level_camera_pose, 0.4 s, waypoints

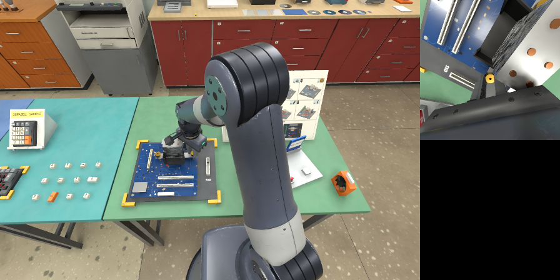R -68 632 429, -1 100 -1, -79 0 62, 19. Base. Head 0 52. Camera 688, 0 79 62, 100 0 0
R483658357499600499421500562019 B500500500 E500500

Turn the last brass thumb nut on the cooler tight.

R484658357500600499499501600000
